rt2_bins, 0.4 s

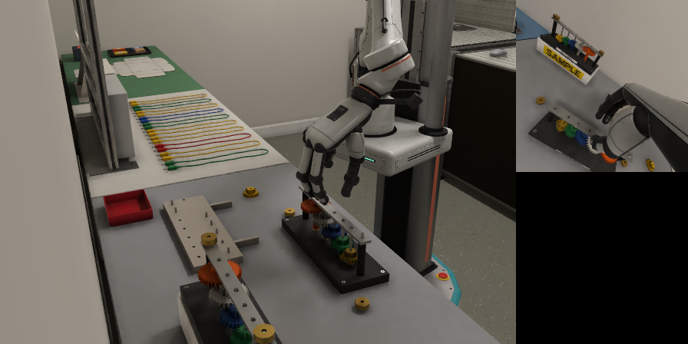R 616 368 954, 1 1 -100, 95 -30 1, 37, tips 21 37 177, 33 96 178, 9 95 178, -14 57 93, -31 56 84. Base. Camera 1369 1073 1452, -56 -72 -40, -78 63 -3

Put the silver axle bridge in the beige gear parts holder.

0 126 124 117 128 128 128 186 128 128 128 128 128 128 128 128 128 128 128 128 128 128 128 128 128 128
